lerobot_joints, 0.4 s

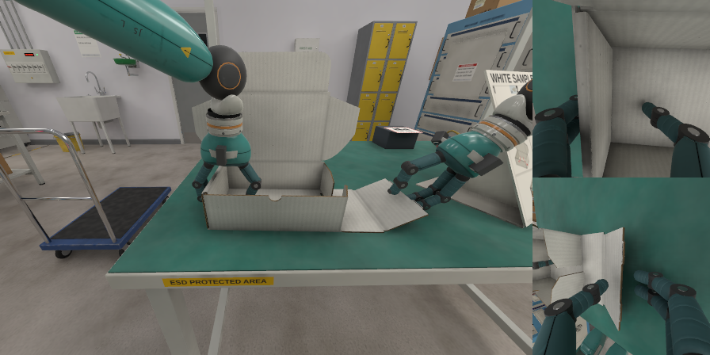R joints 78 74 -88 80 -44 46 -93, 540 -284 38, 16 57 -80, 7 -82 -57, 35, tips 0 -27 146, 12 25 147, -12 26 147. L joints 102 35 -102 76 -86 64 -29, 548 80 22, 10 6 -99, -4 -100 -6, 58, tips 0 38 145, 12 -38 147, -12 -38 147. Torso joints 462. Base. Head 0 26. Camera 197 0 241, 90 0 -43, 0 -100 0
{"right_j1.pos": 78.4, "right_j2.pos": 74.0, "right_j3.pos": -87.6, "right_j4.pos": 80.3, "right_j5.pos": -43.5, "right_j6.pos": 45.9, "right_j7.pos": -93.4, "right_grip.pos": 28, "right_thumb_x.pos": 0.0, "right_thumb_y.pos": -26.8, "right_thumb_z.pos": 145.8, "right_index_x.pos": 11.5, "right_index_y.pos": 25.5, "right_index_z.pos": 146.7, "right_middle_x.pos": -11.5, "right_middle_y.pos": 26.2, "right_middle_z.pos": 147.1, "left_j1.pos": 102.4, "left_j2.pos": 34.6, "left_j3.pos": -101.9, "left_j4.pos": 76.4, "left_j5.pos": -86.3, "left_j6.pos": 64.1, "left_j7.pos": -29.1, "left_grip.pos": 46, "left_thumb_x.pos": 0.0, "left_thumb_y.pos": 37.6, "left_thumb_z.pos": 144.9, "left_index_x.pos": 11.5, "left_index_y.pos": -37.9, "left_index_z.pos": 146.7, "left_middle_x.pos": -11.5, "left_middle_y.pos": -37.7, "left_middle_z.pos": 146.6, "t1.pos": 462.2, "forward.pos": 0.0, "left.pos": 0.0, "turn_left.pos": 0.0, "pan.pos": -0.1, "tilt.pos": 25.8}

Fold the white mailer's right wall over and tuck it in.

{"right_j1.pos": 81.3, "right_j2.pos": 72.8, "right_j3.pos": -89.1, "right_j4.pos": 83.1, "right_j5.pos": -46.7, "right_j6.pos": 43.9, "right_j7.pos": -87.7, "right_grip.pos": 16, "right_thumb_x.pos": 0.0, "right_thumb_y.pos": -17.6, "right_thumb_z.pos": 145.8, "right_index_x.pos": 11.5, "right_index_y.pos": 18.3, "right_index_z.pos": 146.7, "right_middle_x.pos": -11.5, "right_middle_y.pos": 17.2, "right_middle_z.pos": 147.1, "left_j1.pos": 102.0, "left_j2.pos": 32.5, "left_j3.pos": -103.1, "left_j4.pos": 75.0, "left_j5.pos": -87.1, "left_j6.pos": 64.5, "left_j7.pos": -28.2, "left_grip.pos": 59, "left_thumb_x.pos": 0.0, "left_thumb_y.pos": 54.3, "left_thumb_z.pos": 146.7, "left_index_x.pos": 11.5, "left_index_y.pos": -38.4, "left_index_z.pos": 146.7, "left_middle_x.pos": -11.5, "left_middle_y.pos": -38.2, "left_middle_z.pos": 146.1, "t1.pos": 461.1, "forward.pos": 0.0, "left.pos": -0.1, "turn_left.pos": 0.0, "pan.pos": -0.1, "tilt.pos": 25.8}
